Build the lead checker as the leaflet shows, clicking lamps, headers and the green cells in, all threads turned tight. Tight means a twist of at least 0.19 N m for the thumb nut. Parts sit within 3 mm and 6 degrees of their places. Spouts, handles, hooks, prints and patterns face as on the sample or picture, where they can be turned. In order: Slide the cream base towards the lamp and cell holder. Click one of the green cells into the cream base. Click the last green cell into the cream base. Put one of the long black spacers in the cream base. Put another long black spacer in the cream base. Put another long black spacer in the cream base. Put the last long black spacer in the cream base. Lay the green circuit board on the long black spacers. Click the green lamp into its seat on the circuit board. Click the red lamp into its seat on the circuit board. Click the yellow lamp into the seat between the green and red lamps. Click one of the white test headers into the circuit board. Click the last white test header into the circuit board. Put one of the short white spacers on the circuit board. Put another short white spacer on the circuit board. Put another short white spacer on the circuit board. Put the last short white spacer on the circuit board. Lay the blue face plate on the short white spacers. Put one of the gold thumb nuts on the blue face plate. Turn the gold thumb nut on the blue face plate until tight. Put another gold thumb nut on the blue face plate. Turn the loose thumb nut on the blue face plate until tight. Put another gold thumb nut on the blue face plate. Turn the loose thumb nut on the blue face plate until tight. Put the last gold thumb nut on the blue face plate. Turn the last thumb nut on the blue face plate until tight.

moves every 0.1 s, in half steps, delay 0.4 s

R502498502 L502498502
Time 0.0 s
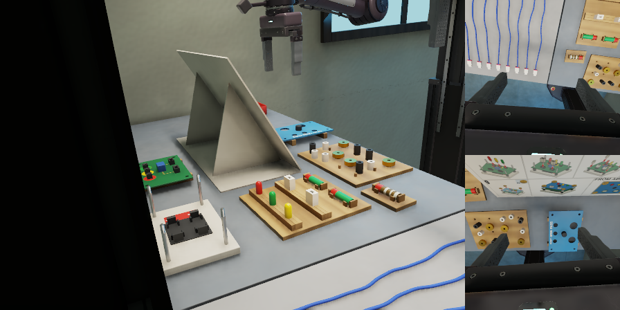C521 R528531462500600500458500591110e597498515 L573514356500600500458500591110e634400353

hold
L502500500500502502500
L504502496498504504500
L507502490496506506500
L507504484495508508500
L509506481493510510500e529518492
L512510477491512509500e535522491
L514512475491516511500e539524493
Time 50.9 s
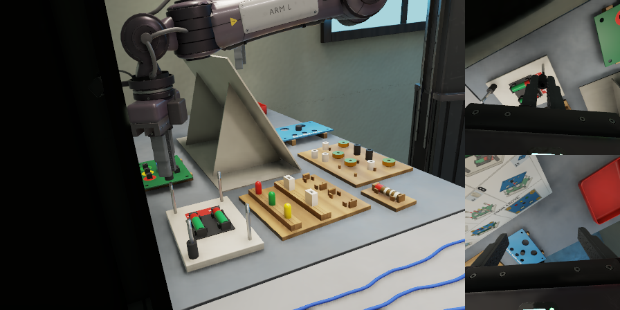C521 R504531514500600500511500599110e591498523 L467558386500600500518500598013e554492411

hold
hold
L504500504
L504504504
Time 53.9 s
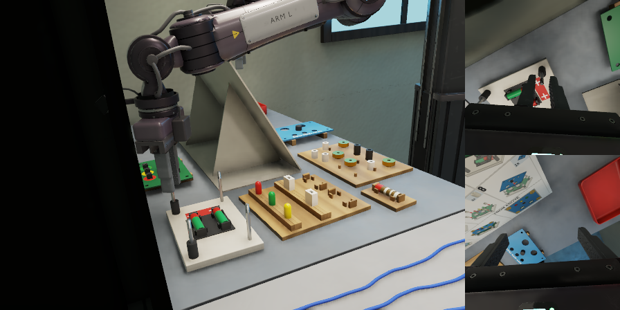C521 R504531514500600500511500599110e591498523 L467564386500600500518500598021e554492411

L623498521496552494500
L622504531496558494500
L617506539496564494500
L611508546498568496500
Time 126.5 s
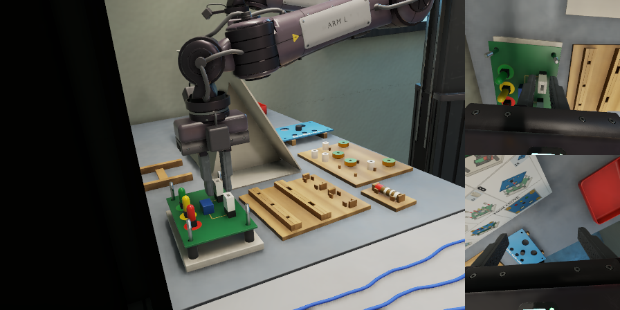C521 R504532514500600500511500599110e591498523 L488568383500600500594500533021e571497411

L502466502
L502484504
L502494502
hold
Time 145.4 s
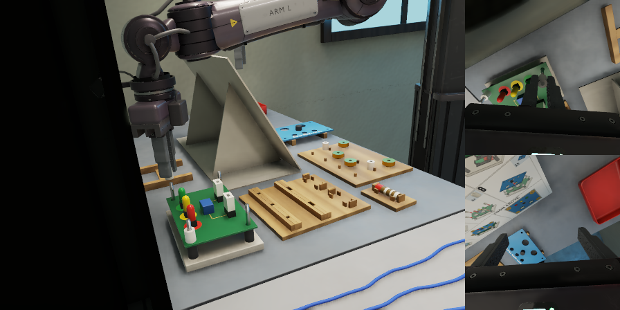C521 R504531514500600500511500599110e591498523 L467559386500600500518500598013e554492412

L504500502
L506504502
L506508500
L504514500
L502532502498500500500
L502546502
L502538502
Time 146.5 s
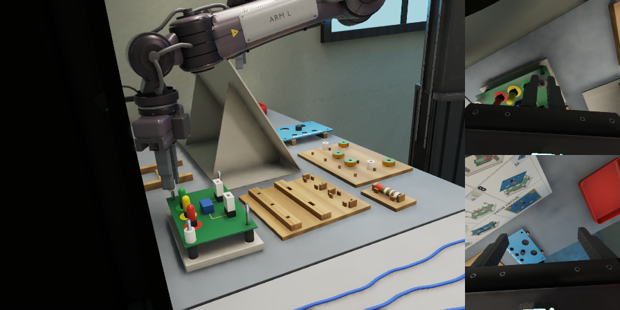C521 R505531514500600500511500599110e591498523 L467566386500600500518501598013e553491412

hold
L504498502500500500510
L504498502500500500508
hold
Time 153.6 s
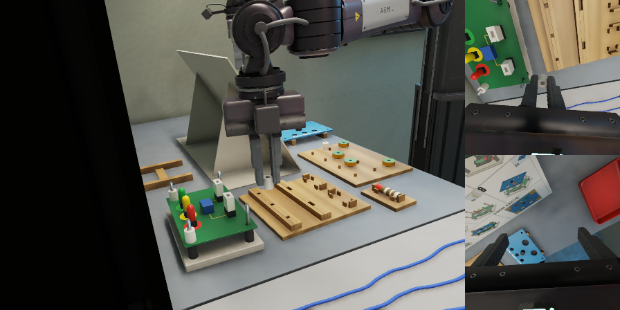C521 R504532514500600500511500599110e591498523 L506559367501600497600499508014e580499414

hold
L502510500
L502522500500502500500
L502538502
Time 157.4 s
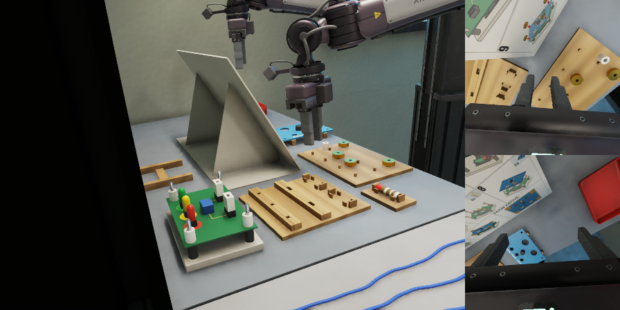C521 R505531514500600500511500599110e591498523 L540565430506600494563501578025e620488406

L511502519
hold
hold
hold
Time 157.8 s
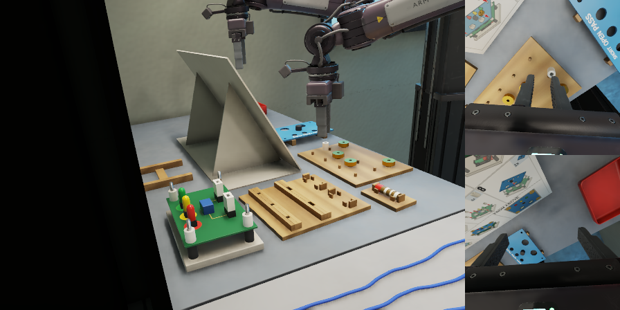C521 R504531514500600500511500599110e591498523 L550568450501600499547501588025e617488397

L502514500e511502519
L502532500502502500497e512504529
L502538500e508504525
L502534500e503504520
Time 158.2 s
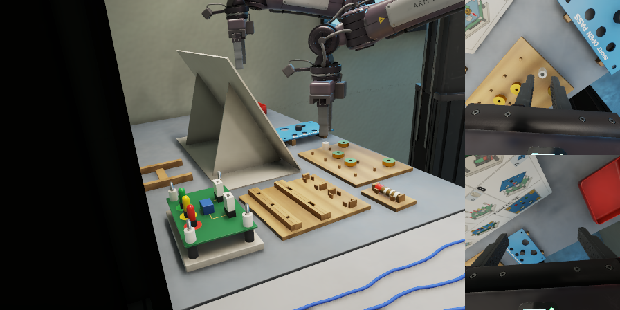C521 R504531514500600500511500599110e591498523 L551569452500600500547500588025e616488397

L502520500
hold
hold
L500498500500500502478
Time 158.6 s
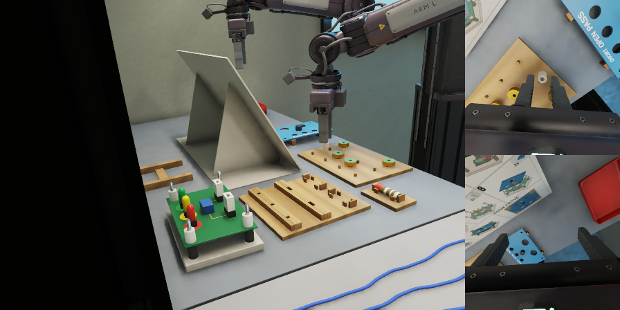C521 R505531514500600500511500599110e591498523 L551574452500600500547499588025e618488401

hold
hold
hold
hold
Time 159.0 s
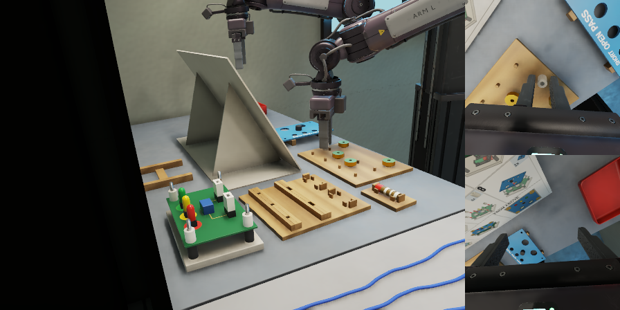C521 R504531514500600500511500599110e591498523 L551577452500600501547499588022e618488403

hold
L502478500
L502456500
L502452498500500498500
L497456490498502496500
L484466467496510496500
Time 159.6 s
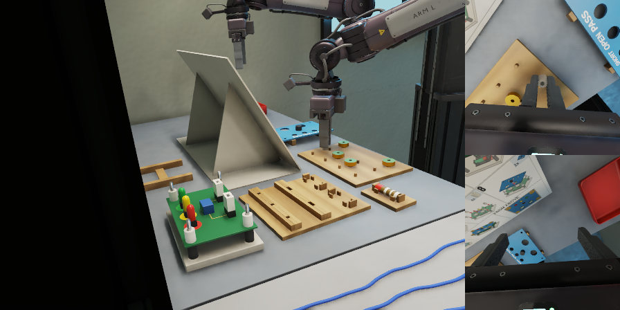C521 R504531514500600500511500599110e591498523 L551577452500600500547500588013e618488402

L470476440496518494500
L460484415496524494500
L455488396494528496500
L452488390496530498500
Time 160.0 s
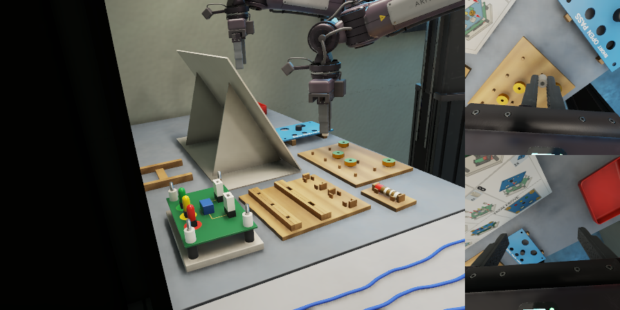C521 R505531514500600500511500599110e591498523 L550566451501600500549500587013e618487398

L450490390496528498500
L444490392498528500500
L435486397500530502500
L424484408502530502500
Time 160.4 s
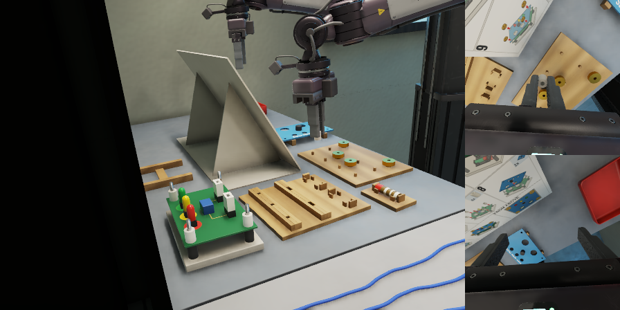C521 R504531514500600500511500599110e591498523 L541563431505600496565500576013e622487405

L412484419504528504500
L402484437504526504500
L393486452506526504500
L390490468506524504500
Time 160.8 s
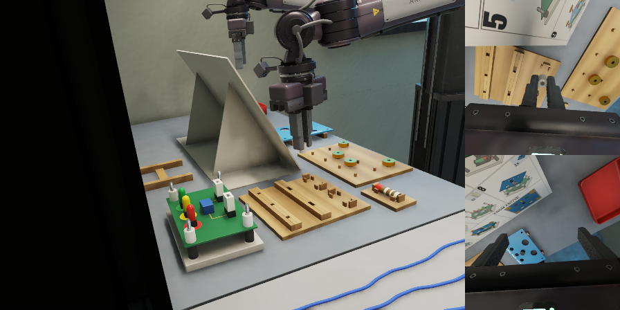C521 R504531514500600500511500599110e591498523 L527561408504600496580499560013e616492419

L395494482504522504500
L418498492500516502500
L446500496500508502500
L476498500500504502500
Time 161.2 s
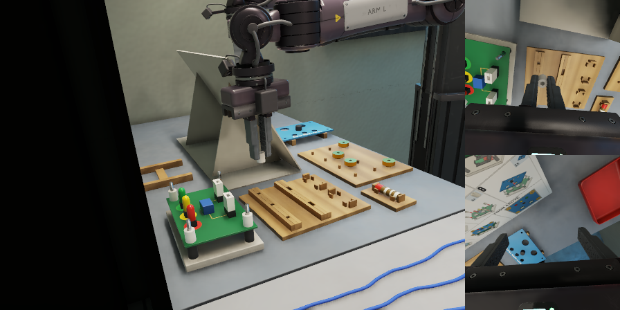C521 R504531514500600500511500599110e591498523 L501558395501600500592499540013e586499422

L496496502
L504498502
hold
hold
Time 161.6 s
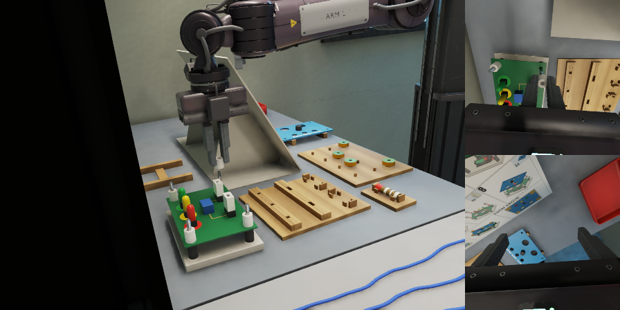C521 R504532514500600500511500599110e591498523 L488558393500600501595499533013e575498418

hold
L502502500
L504506500498498500500
L504510500
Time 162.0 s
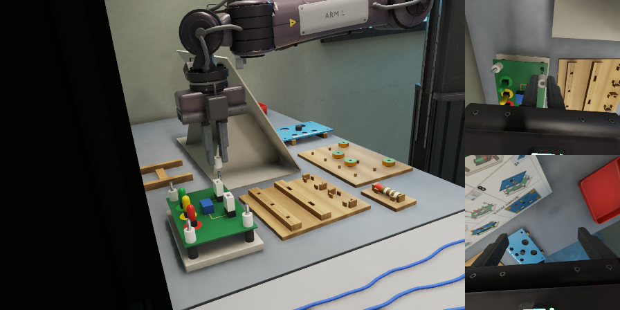C521 R505531514500600500511500599110e591498523 L488558393500600501595500532013e574498417

L502516500
L502532502
L502546502
L502538500
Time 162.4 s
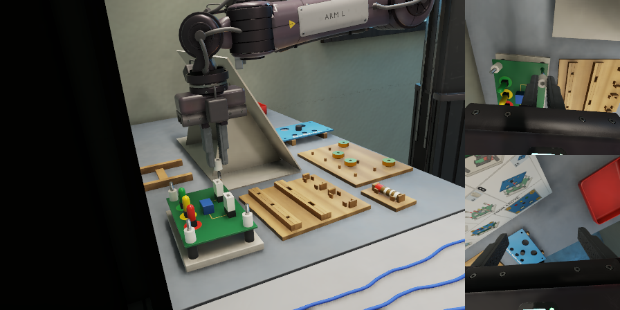C521 R504531514500600500511500599110e591498523 L488559393500600500594500533013e575498417

L502520500
L502508500
hold
hold
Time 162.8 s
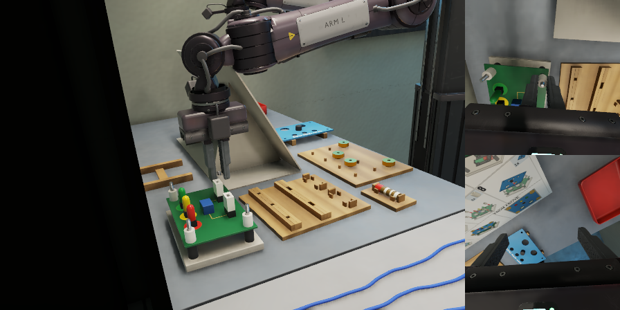C521 R504531514500600500511500599110e591498523 L488567393501600500594500533013e574498415

hold
L502502502500500500510
L502502502500500500508
hold
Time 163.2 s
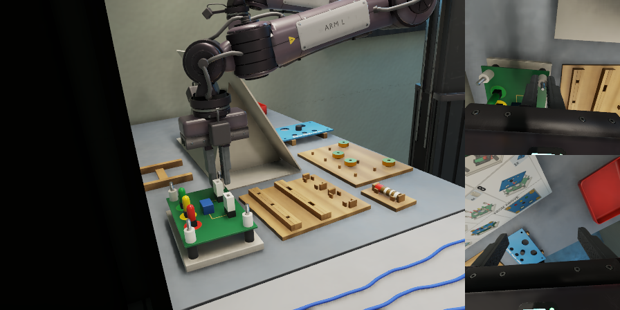C521 R505531514500600500511500599110e591498523 L488569393500600500594500533013e574498414

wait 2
L502498500
L502492500
L504476502
L504458502500500500509
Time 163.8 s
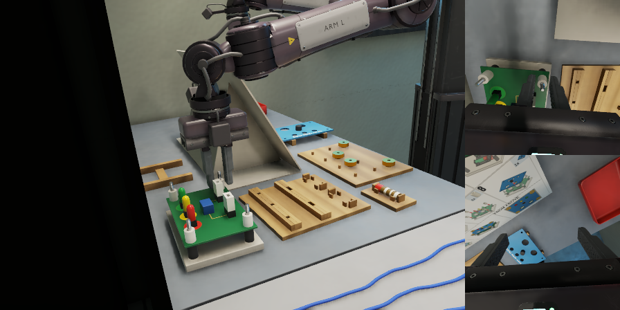C521 R504532514500600500511500599110e591498523 L488569393500600500594500533023e574498414

L510456501500498500500
L520464501498492500500
L550474502498480500500
L582482506498468498500
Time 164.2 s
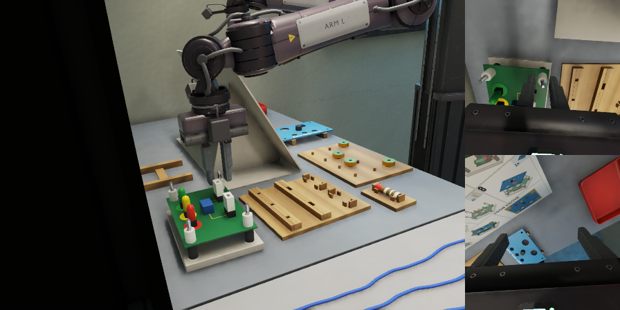C521 R504531514500600500511500599110e591498523 L488566393500600500594500533021e574498414

L607490518496458498500
L614496532496452498500
L608502554496452498500
L597508573498454498500
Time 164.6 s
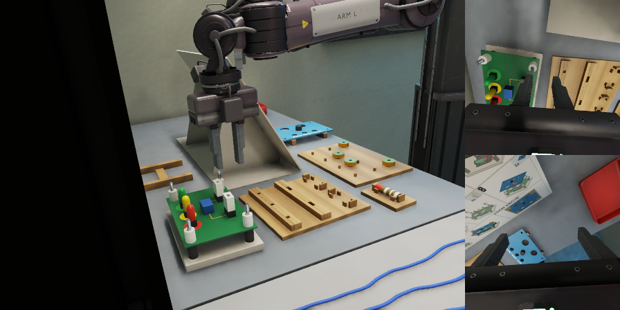C521 R504532514500600500511500599110e591498523 L496559393500600499590500543030e580499418

L580510590498460498500
L565512601500464498500
L550512608500470498500
L540512615502476500500
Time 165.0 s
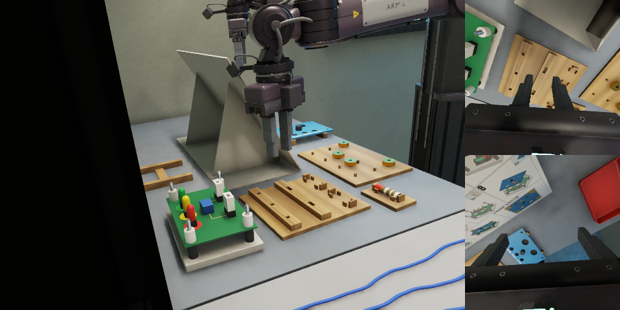C521 R505531514500600500511500599110e591498523 L519559402502600497570501572030e603497423

L531512619502478502500
L525514620502482502500
L519514620502486502500
L515512621502486502500
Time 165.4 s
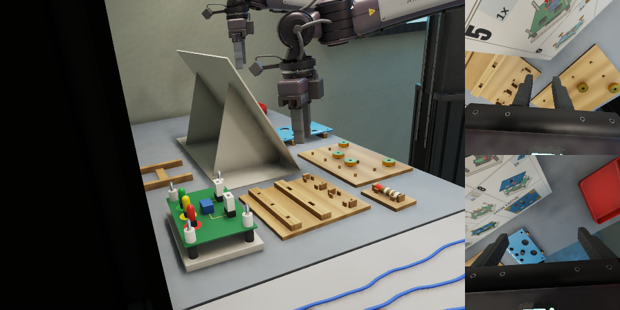C521 R505531514500600500511500599110e591498523 L533562424504600497549501587030e618491415

L511512621502488502500
L509512621502492502500
L509512621502496502500
L508510613504498502500
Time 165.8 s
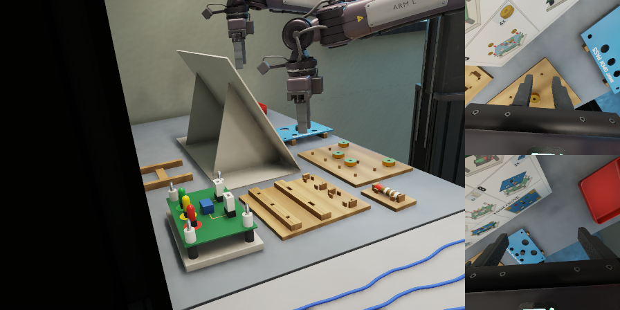C521 R504531514500600500511500599110e591498523 L538565451503600498537501593030e612492404

L506506585504500502500e466512552
L506502557502502502500e479506539
L506500527e490502521
L504500506
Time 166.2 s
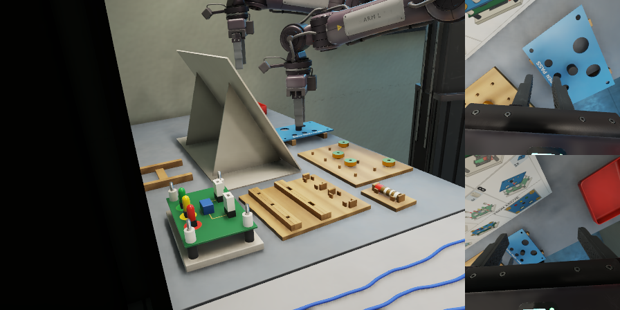C521 R504531514500600500511500599110e591498523 L540568477501600499531501595030e597497408

hold
hold
hold
hold
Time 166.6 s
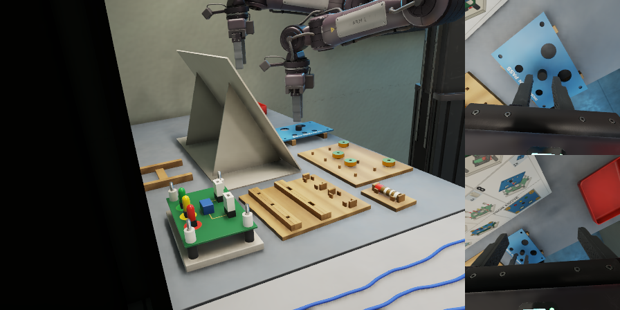C521 R505531514500600500511500599110e591498523 L541569487500600500532500595030e592498416

L502512500500502500500
L502526500500502500493
L504532498
L504528498
L502516498
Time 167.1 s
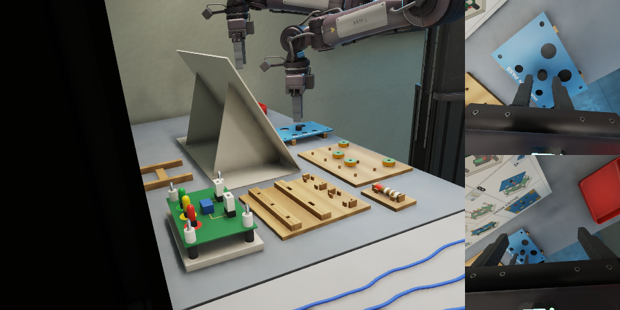C521 R504532514500600500511500599110e591498523 L541569487500600500532500595030e592499416

hold
hold
L502498500500500500477
hold
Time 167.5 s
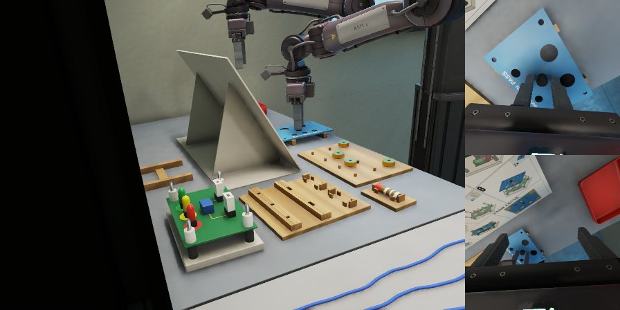C521 R504531514500600500511500599110e591498523 L541575487500600500533500595023e594498419

hold
hold
hold
hold
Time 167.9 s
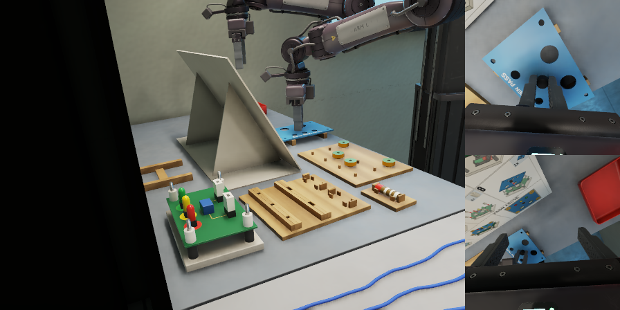C521 R504531514500600500511500599110e591498523 L541576487500600500533500595017e594498419

L502478498
L502458498
L503456490
L508464475
L518468441500492500500
L527468410500482500500
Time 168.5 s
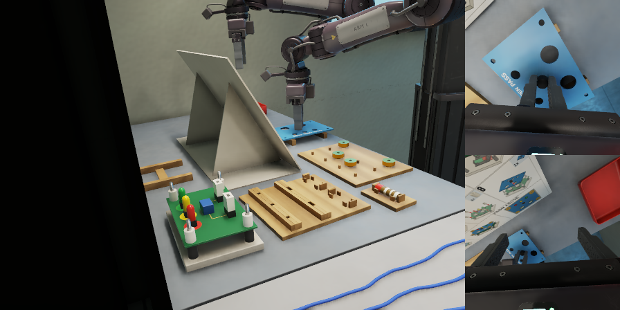C521 R504532514500600500511500599110e591498523 L541574487500600500533500595016e594498418

L526466390500474500500
L521464381500472500500
L515462381498472500500
L509460382498474500500
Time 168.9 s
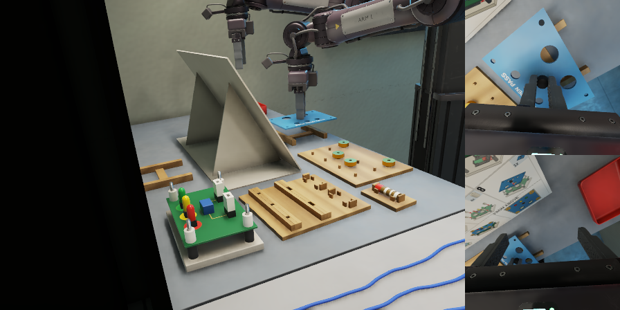C521 R504532514500600500511500599110e591498523 L543565481500600500530500595016e595498410

L499460382498480502500
L493460381498484502500
L485458383
L476458384498500500500
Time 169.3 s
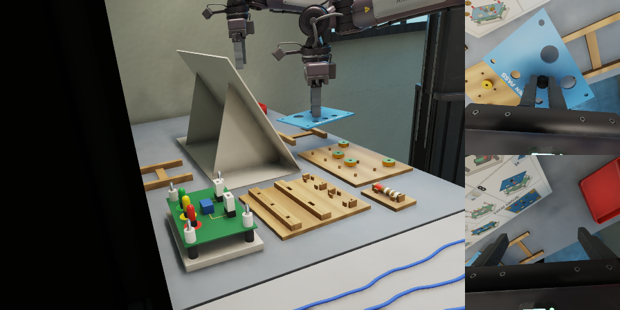C521 R505531514500600500511500599110e591498523 L547557455500600501510499599016e611490396

L466460385498512500500
L458462387498526500500
L448466390500544500500e428548555
L439472395500562500500e406554529
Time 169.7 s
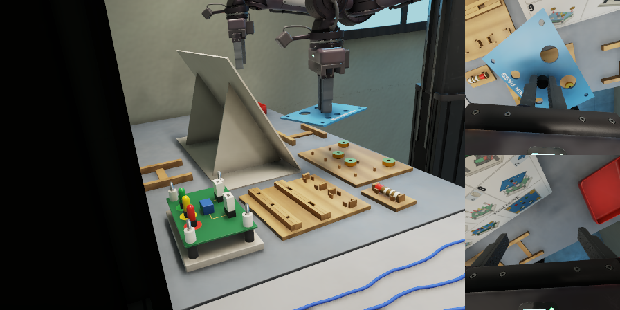C521 R505531514500600500511500599110e591498523 L545548429500600501499499600016e630482405

L431482407500580500500
L424494418500592500500
L418506436500596500500
L413518452498598500500
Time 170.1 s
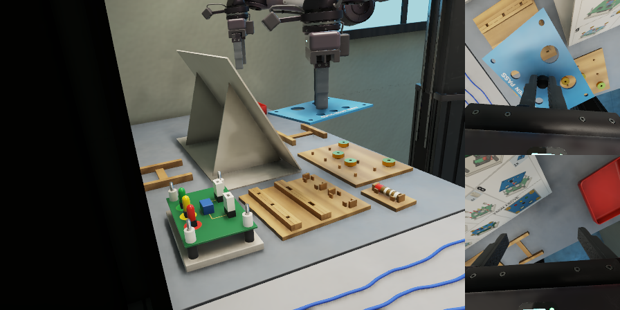C521 R504531514500600500511500599110e591498523 L536540404500600500518500598016e623488423

L408534467498600502500
L403548481500598502500
L402562497502594500500
L407568507500586500500
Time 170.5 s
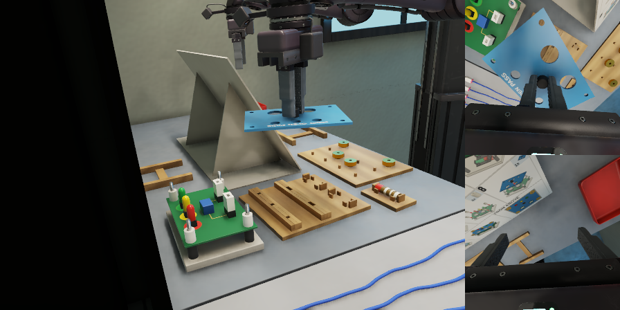C521 R504531514500600500511500599110e591498523 L519538386500600501575499567016e599497424

L431558515500566502500
L457540515502544502500
L481520513502522502500
hold
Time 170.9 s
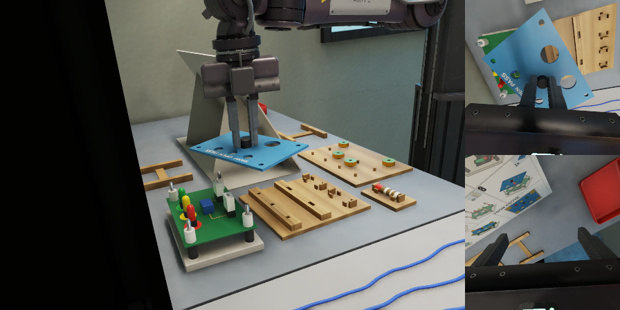C521 R504531514500600500511500599110e591498523 L498548380501600500600499499016e580499419

hold
hold
hold
hold
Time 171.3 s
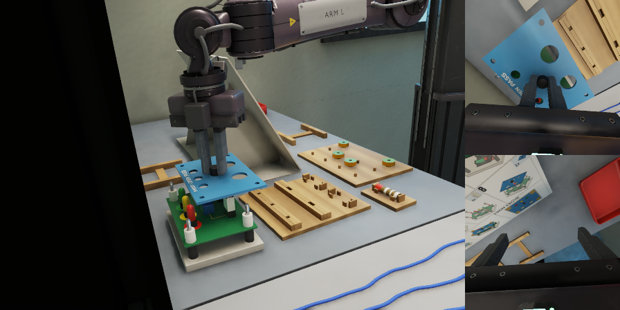C521 R504532514500600500511500599110e591498523 L487558382501600500594500465016e571498414

hold
L502496504
hold
L502498502
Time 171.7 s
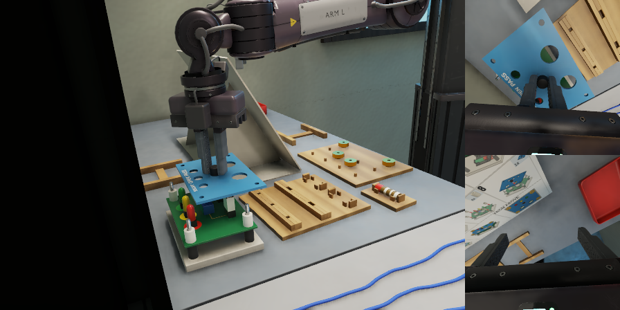C521 R504531514500600500511500599110e591498523 L487558382500600500593500464016e571498415

hold
hold
L491496481
L483498463498502502500
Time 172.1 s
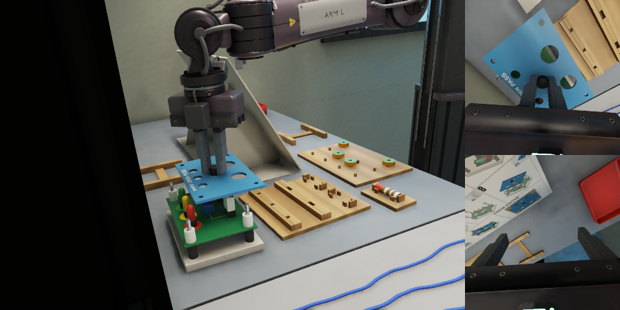C521 R504531514500600500511500599110e591498523 L487558382500600500593500464016e571498415

L481502459
L487508465
L493508481
L500506498
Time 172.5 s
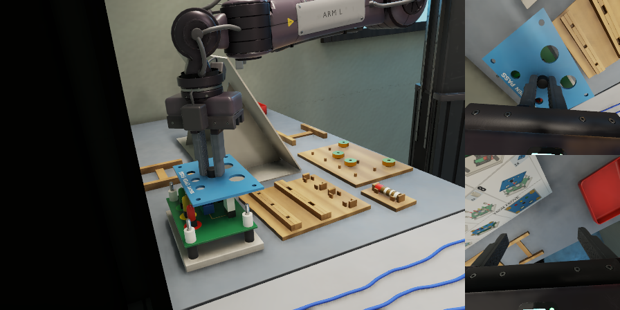C521 R505531514500600500511500599110e591498523 L485558379500600500593500464016e570497414

L502506502
L502510502
L502518502
L502524500
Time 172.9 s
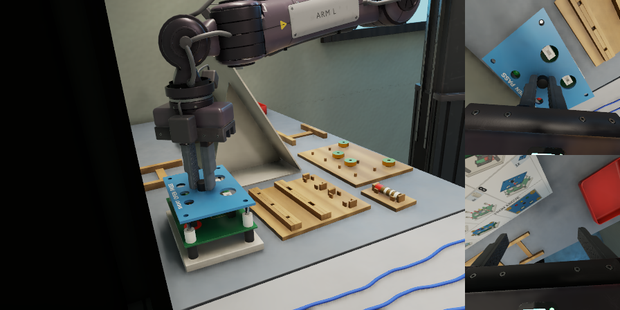C521 R504531514500600500511500599110e591498523 L482560373500600500593500464016e565496409

L502514500
L502504502
hold
hold
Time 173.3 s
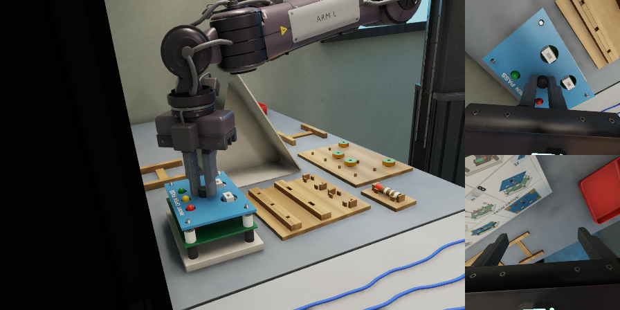C521 R505531514500600500511500599110e591498523 L483564373500600499593500463016e565496409

L502494502
L504488502502502502500
L504486500
hold
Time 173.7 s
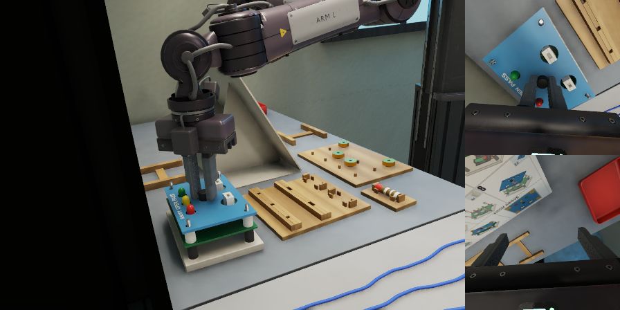C521 R505531514500600500511500599110e591498523 L483565373500600499593500464016e565495408

hold
hold
hold
hold
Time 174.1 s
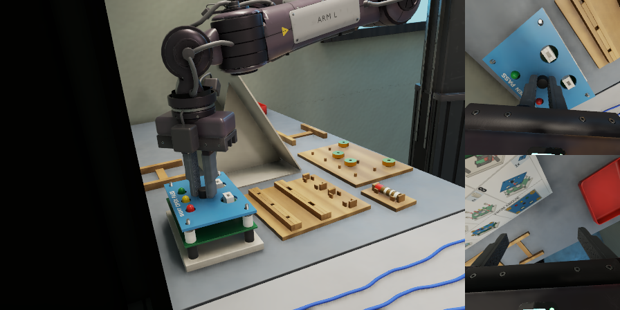C521 R504531514500600500511500599110e591498523 L483563373499600500593501463016e565496409

L500506502
L500514502
L502510502
hold
hold
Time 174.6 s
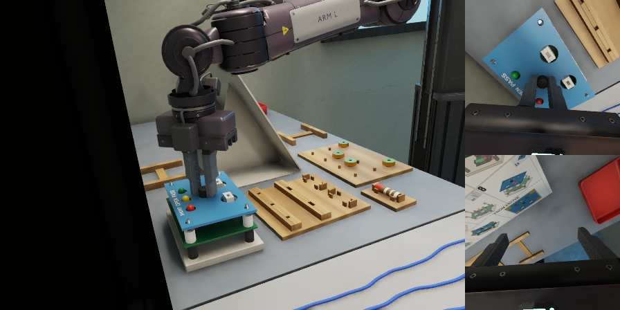C521 R504531514500600500511500599110e591498523 L483563373499600500593501463016e565496409

L502496502502500500500
L502488502
L502486502502502502500
hold
